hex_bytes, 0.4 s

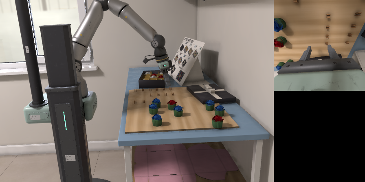R 144 379 1389, 20 98 1, -4 0 100, 57. Camera 475, -2 29 96, 100 6 0

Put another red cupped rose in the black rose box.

83D26D8518159947F17BC
